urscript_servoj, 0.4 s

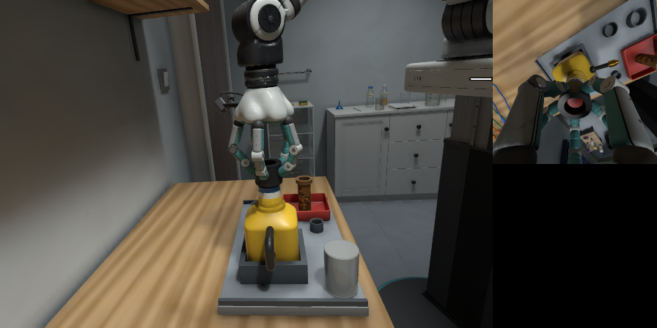R joints -15 48 81 0 52 -154, 670 167 238, 0 0 -100, -98 19 0, 45, tips 0 -30 145, 29 -9 145, 18 25 145, -19 25 145, -29 -9 145. Torso joints 814. Camera 803 677 415, -17 -94 -30, -97 21 -9
servoj([-0.2658, 0.8302, 1.4052, -0.0012, 0.9025, -2.6846])
rq_move(182)
set_thumb([0.000, -0.030, 0.145])
set_index([0.029, -0.009, 0.145])
set_middle([0.018, 0.025, 0.145])
set_ring([-0.019, 0.025, 0.145])
set_little([-0.029, -0.009, 0.145])
set_torso([0.814])

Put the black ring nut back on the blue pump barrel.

servoj([-0.2650, 0.8459, 1.4062, -0.0012, 0.8861, -2.6850])
rq_move(205)
set_thumb([0.000, -0.006, 0.132])
set_index([-0.005, 0.002, 0.124])
set_middle([-0.004, -0.003, 0.124])
set_ring([0.004, -0.003, 0.123])
set_little([0.005, 0.002, 0.124])
